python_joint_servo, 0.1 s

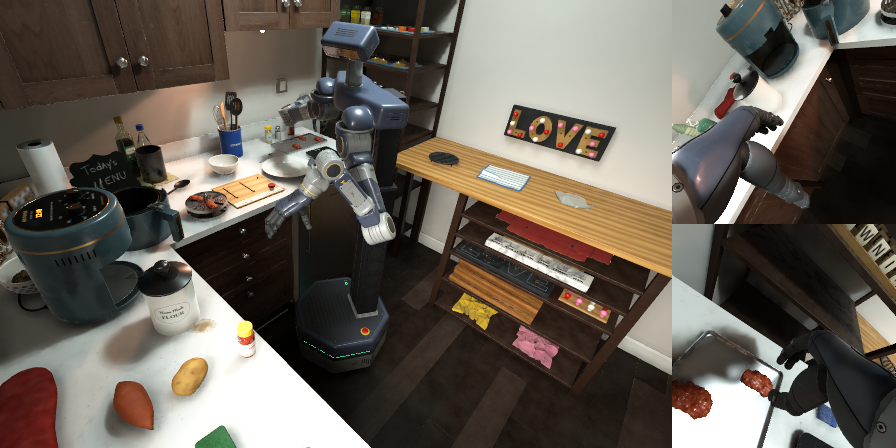R joints 68 70 72 48 -88 -61 44, -22 -803 84, -1 0 -100, -87 -50 1, 38, tips 15 21 125, 24 73 126, 7 74 126, -10 40 66, -21 39 59. L joints 97 47 -46 121 65 -105 -6, 332 412 211, 0 0 -100, -100 0 0, 96, tips 15 12 123, 21 -106 124, 4 -106 125, -13 -107 122, -28 -104 102. Torso joints 679. Base. Camera 439 1274 818, -23 -79 -56, -97 25 5
right.servo_j([1.185, 1.229, 1.250, 0.843, -1.539, -1.064, 0.764])
right.gripper.move(0.038)
right.move_thumb(0.015, 0.021, 0.125)
right.move_index(0.024, 0.073, 0.126)
right.move_middle(0.007, 0.074, 0.126)
right.move_ring(-0.010, 0.040, 0.066)
right.move_little(-0.021, 0.039, 0.059)
left.servo_j([1.690, 0.822, -0.801, 2.116, 1.129, -1.840, -0.101])
left.gripper.move(0.096)
left.move_thumb(0.015, 0.012, 0.123)
left.move_index(0.021, -0.106, 0.124)
left.move_middle(0.004, -0.106, 0.125)
left.move_ring(-0.013, -0.107, 0.122)
left.move_little(-0.028, -0.104, 0.102)
torso.move(0.679)
base.move(0.000, 0.000, 0.000)

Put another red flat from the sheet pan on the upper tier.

right.servo_j([1.195, 1.222, 1.244, 0.819, -1.541, -1.060, 0.784])
right.gripper.move(0.042)
right.move_thumb(0.015, 0.017, 0.124)
right.move_index(0.024, 0.076, 0.126)
right.move_middle(0.006, 0.077, 0.126)
